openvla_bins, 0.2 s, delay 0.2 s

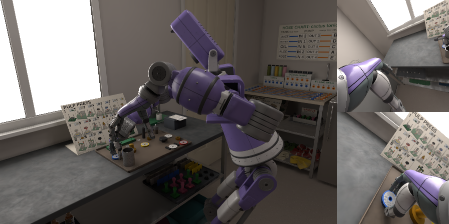R -280 231 1301, 2 95 30, -68 -21 71, 42, tips 15 12 124, 24 69 125, 7 69 125, -10 40 60. L -110 74 765, 3 96 29, 99 0 -11, 96, tips 15 12 123, 21 -106 124, 4 -106 125, -13 -107 122. Base. Camera 611, -3 -96 -29

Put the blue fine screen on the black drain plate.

127 107 122 128 128 128 72 128 128 128 128 128 128 128 128 128 128 128 128 128 128 128 128 128 128 255 128 128 128 128 128 128 128 128 128 128 128 128 128 128 128
